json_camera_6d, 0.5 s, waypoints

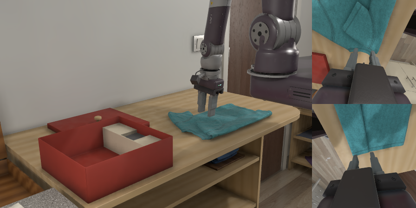R 431 -34 1414, -5 94 35, -65 -29 70, 37. L 178 23 1221, -3 94 35, 63 29 -72, 37. Base. Camera 456, -2 -96 -28
{"right": {"position": [0.431, -0.034, 1.414], "rotation": [-0.758, 0.190, -0.624, -0.650, -0.293, 0.701], "gripper": 0.037}, "left": {"position": [0.178, 0.023, 1.221], "rotation": [0.780, -0.196, 0.595, 0.626, 0.294, -0.723], "gripper": 0.037}, "base": [0.000, 0.000, 0.000]}

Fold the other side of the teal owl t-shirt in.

{"right": {"position": [0.411, -0.050, 1.433], "rotation": [-0.758, 0.196, -0.622, -0.652, -0.269, 0.709], "gripper": 0.040}, "left": {"position": [0.164, 0.006, 1.245], "rotation": [0.796, -0.185, 0.577, 0.605, 0.280, -0.745], "gripper": 0.040}, "base": [0.000, 0.000, 0.000]}
